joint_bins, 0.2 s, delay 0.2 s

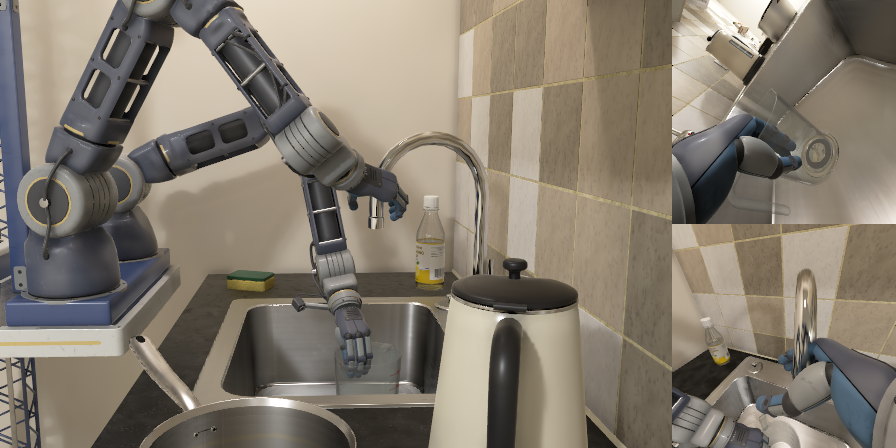R joints 13 24 -9 117 88 55 -69, 694 -120 411, 0 77 -64, 100 0 0, 50, tips 13 8 105, 18 71 105, 3 71 105, -10 71 102. L joints 4 63 12 106 96 37 -167, 662 -54 95, 5 -22 -97, -25 94 -22, 6, tips 13 -30 105, 18 -50 105, 4 -48 106, -11 -44 103. Torso joints 627. Camera 591 -1187 546, 4 99 -16, 100 -4 0

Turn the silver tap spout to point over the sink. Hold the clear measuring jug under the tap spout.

124 126 131 131 133 123 127 160 128 128 128 128 128 128 128 128 128 128 128 128 128 128 128 128 128 128 128 0 130 114 123 127 137 125 128 128 126 128 131 127 128
